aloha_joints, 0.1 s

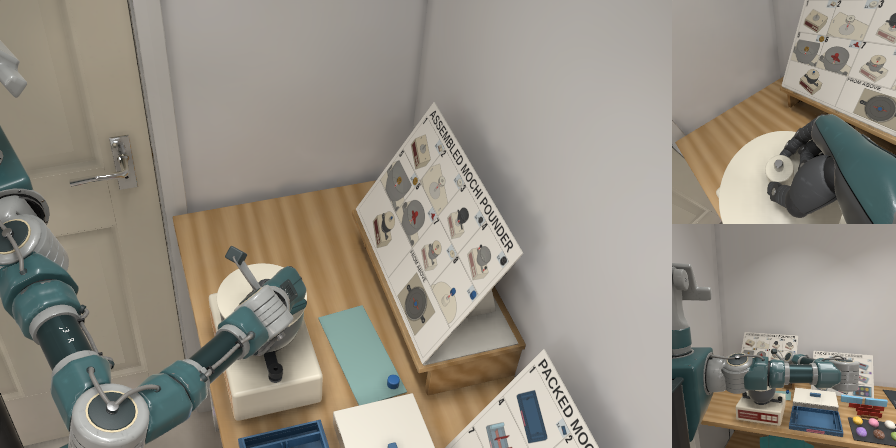R joints 105 95 -119 119 117 -35 8, 421 -241 225, -13 63 -76, 99 17 -2, 16, tips 15 26 124, 15 69 125, 7 45 63, -11 43 56, -22 42 50. Torso joints 799. Base. Camera -43 -1171 1449, 39 58 -71, 85 -53 3
[1.830, 1.654, -2.079, 2.079, 2.050, -0.612, 0.147, 0.17, 0.015, 0.026, 0.124, 0.015, 0.069, 0.125, 0.007, 0.045, 0.063, -0.011, 0.043, 0.056, -0.022, 0.042, 0.050, 0.799, 0.000, 0.000, 0.000]

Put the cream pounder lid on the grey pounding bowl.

[1.819, 1.651, -2.088, 2.078, 2.053, -0.595, 0.134, 0.01, 0.020, 0.062, 0.109, 0.021, 0.033, 0.109, 0.007, 0.045, 0.062, -0.011, 0.043, 0.055, -0.022, 0.042, 0.050, 0.799, 0.000, 0.000, 0.000]
